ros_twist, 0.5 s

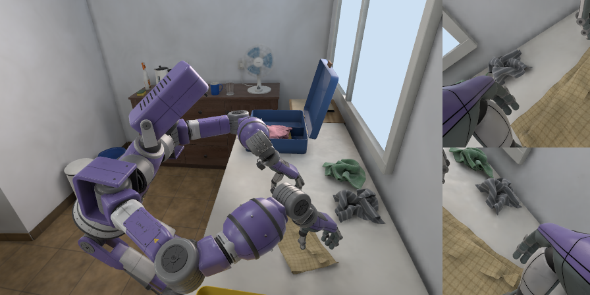R 661 -137 72, -4 -2 -100, 88 48 -4, 58, tips 15 10 125, 21 83 126, 4 83 125, -13 84 122. L 578 77 72, -5 -1 -100, -99 -16 5, 64, tips 15 -8 124, 21 -86 125, 4 -86 125, -13 -87 122. Base. Camera 555 -680 690, -23 84 -49, 97 22 -7

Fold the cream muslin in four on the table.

right_twist: {linear: {x: 0.008, y: 0.019, z: -0.052}, angular: {x: -0.01, y: 0.02, z: -0.09}}
right_gripper: {position: 0.058}
right_thumb: {thumb_x: 0.000, thumb_y: 0.000, thumb_z: 0.000}
right_index: {index_x: 0.000, index_y: 0.000, index_z: 0.000}
right_middle: {middle_x: 0.000, middle_y: 0.000, middle_z: 0.000}
right_ring: {ring_x: 0.000, ring_y: 0.000, ring_z: 0.000}
left_twist: {linear: {x: 0.002, y: -0.020, z: -0.052}, angular: {x: -0.01, y: 0.00, z: 0.41}}
left_gripper: {position: 0.064}
left_thumb: {thumb_x: 0.000, thumb_y: 0.000, thumb_z: 0.000}
left_index: {index_x: 0.000, index_y: 0.000, index_z: 0.000}
left_middle: {middle_x: 0.000, middle_y: 0.000, middle_z: 0.000}
left_ring: {ring_x: 0.000, ring_y: 0.000, ring_z: 0.000}
cmd_vel: {linear: {x: 0.000, y: 0.000}, angular: {z: 0.000}}
